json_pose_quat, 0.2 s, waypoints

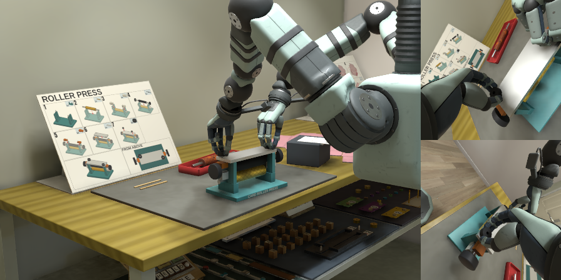R 462 -70 129, 0 0 -100, 0 100 0, 18, tips 12 25 104, 20 54 105, 6 56 105, -9 34 52. L 515 76 129, -1 1 -100, -95 31 2, 18, tips 14 -26 104, 19 -55 105, 5 -57 105, -8 -34 52. Base. Camera -460 1219 493, 65 -73 -22, -75 -66 -2
{"right": {"position": [0.462, -0.070, 0.129], "rotation": [0.002, -0.001, 1.000, 0.002], "gripper": 0.018, "thumb": [0.012, 0.025, 0.104], "index": [0.020, 0.054, 0.105], "middle": [0.006, 0.056, 0.105], "ring": [-0.009, 0.034, 0.052]}, "left": {"position": [0.515, 0.076, 0.129], "rotation": [0.003, 0.586, -0.810, -0.008], "gripper": 0.018, "thumb": [0.014, -0.026, 0.104], "index": [0.019, -0.055, 0.105], "middle": [0.005, -0.057, 0.105], "ring": [-0.008, -0.034, 0.052]}, "base": [0.000, 0.000, 0.000]}

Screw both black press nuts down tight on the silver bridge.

{"right": {"position": [0.462, -0.069, 0.130], "rotation": [0.002, 0.235, 0.972, 0.001], "gripper": 0.003, "thumb": [0.014, 0.038, 0.100], "index": [0.019, 0.048, 0.103], "middle": [0.004, 0.047, 0.102], "ring": [-0.009, 0.034, 0.050]}, "left": {"position": [0.516, 0.076, 0.128], "rotation": [0.004, 0.375, -0.927, -0.004], "gripper": 0.002, "thumb": [0.013, -0.038, 0.100], "index": [0.019, -0.048, 0.103], "middle": [0.005, -0.050, 0.103], "ring": [-0.008, -0.034, 0.051]}}
